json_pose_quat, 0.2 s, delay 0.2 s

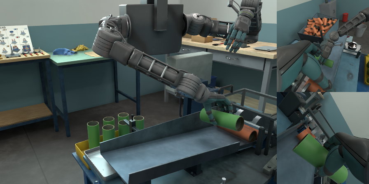R 557 60 308, 26 31 -91, -29 93 24, 54, tips 15 12 125, 21 81 125, 4 82 126, -12 82 121. L 411 185 579, -25 -32 -91, -84 54 4, 96, tips 15 12 123, 21 -106 124, 4 -106 125, -13 -107 122. Base. Camera 1273 -561 739, -88 33 -33, 35 94 -1
{"right": {"position": [0.557, 0.060, 0.308], "rotation": [0.151, -0.127, 0.970, 0.142], "gripper": 0.054, "thumb": [0.015, 0.012, 0.125], "index": [0.021, 0.081, 0.125], "middle": [0.004, 0.082, 0.126], "ring": [-0.012, 0.082, 0.121]}, "left": {"position": [0.411, 0.185, 0.579], "rotation": [0.190, 0.471, -0.858, 0.081], "gripper": 0.096, "thumb": [0.015, 0.012, 0.123], "index": [0.021, -0.106, 0.124], "middle": [0.004, -0.106, 0.125], "ring": [-0.013, -0.107, 0.122]}, "base": [0.000, 0.000, 0.000]}

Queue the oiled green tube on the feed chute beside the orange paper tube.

{"right": {"position": [0.540, 0.089, 0.242], "rotation": [0.089, -0.104, 0.988, 0.071], "gripper": 0.039, "thumb": [0.015, 0.028, 0.123], "index": [0.021, 0.073, 0.125], "middle": [0.004, 0.077, 0.124], "ring": [-0.012, 0.079, 0.122]}, "left": {"rotation": [0.190, 0.471, -0.858, 0.082]}}
